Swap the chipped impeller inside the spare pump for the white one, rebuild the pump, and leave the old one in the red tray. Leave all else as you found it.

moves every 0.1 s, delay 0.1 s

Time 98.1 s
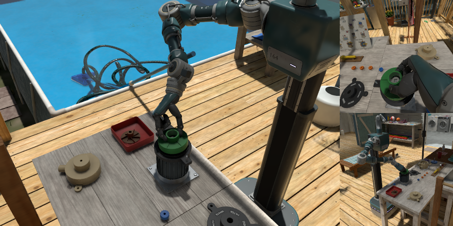C538 R500670434532573440408510462023t515521624i515572625m506545563r490542556l478542551e502614553

R499501499
R498499499
R498500499
R501502499499500503500
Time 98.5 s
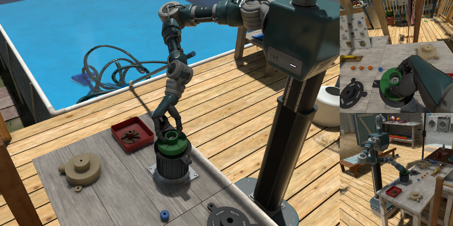C538 R499671434532573440408510462023t515521624i515572625m506545563r490542556l478542551e502615552

R502503500498500506500
R504503501497500507500
R504503502497500506500
R504503501498500504500
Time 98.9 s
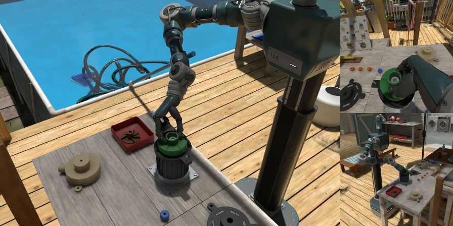C538 R500672434527574438408502462023t516520624i515572625m506545563r490542556l478542551e503617553

R504502500
hold
hold
hold
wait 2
